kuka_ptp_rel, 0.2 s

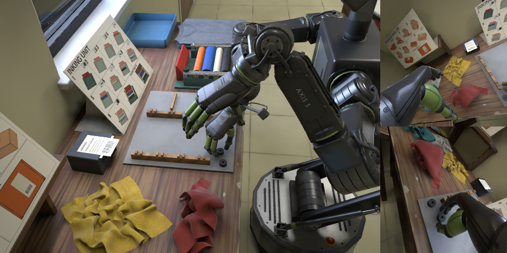R joints 89 -12 -92 85 57 -68 63, 401 241 30, 0 0 -100, 75 66 0, 29, tips 15 24 124, 24 69 125, 7 68 125, -10 40 66, -21 39 60. L joints 126 75 -75 97 83 -107 31, 401 447 329, 1 0 -100, -97 -25 -1, 96, tips 15 12 123, 21 -106 124, 4 -106 125, -13 -107 122, -28 -104 102. Torso joints 286. Base. Camera 347 999 829, 14 -72 -67, -99 -15 -5

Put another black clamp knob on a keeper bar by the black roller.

R: PTP_REL {A1 -0.10, A2 -0.40, A3 -0.31, A4 -0.44, A5 -0.16, A6 -0.12, A7 -0.11}
R: GRIP(22.3)
R: SET_thumb({thumb_x 0.0, thumb_y 1.9, thumb_z 0.0})
R: SET_index({index_x 0.0, index_y -2.1, index_z 0.0})
R: SET_middle({middle_x 0.0, middle_y -2.7, middle_z 0.0})
